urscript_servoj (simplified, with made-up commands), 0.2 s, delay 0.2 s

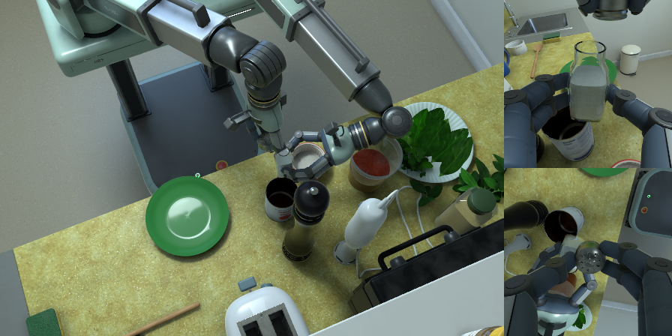R joints -26 109 137 -3 -103 -165, 550 62 1162, 11 0 -99, -98 -18 -11, 22, tips 0 -19 145, 12 20 146, -12 20 146. L joints 16 84 173 69 -111 -24, 584 100 1086, -13 -94 -30, -97 19 -16, 30, tips 0 24 145, 12 -23 146, -12 -23 146. Torso joints 715. Camera 985 -146 2187, -35 14 -93, 38 92 0
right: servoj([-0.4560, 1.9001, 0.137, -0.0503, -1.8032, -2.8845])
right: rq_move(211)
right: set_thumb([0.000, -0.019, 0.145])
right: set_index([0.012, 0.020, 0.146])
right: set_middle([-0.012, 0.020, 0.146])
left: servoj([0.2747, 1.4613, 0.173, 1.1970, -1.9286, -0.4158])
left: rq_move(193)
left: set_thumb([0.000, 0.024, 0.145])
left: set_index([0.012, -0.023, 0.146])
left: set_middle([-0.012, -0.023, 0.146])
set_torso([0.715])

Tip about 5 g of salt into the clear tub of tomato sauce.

right: servoj([-0.5334, 1.8317, 0.158, -0.0225, -1.7850, -2.8408])
right: rq_move(241)
right: set_thumb([0.000, 0.011, 0.130])
right: set_index([0.012, -0.007, 0.133])
right: set_middle([-0.012, -0.005, 0.135])
left: servoj([0.4638, 1.4905, 0.178, 1.2187, -1.9353, -0.3180])
left: rq_move(223)
left: set_thumb([0.000, -0.008, 0.129])
left: set_index([0.012, 0.002, 0.136])
left: set_middle([-0.012, 0.004, 0.136])
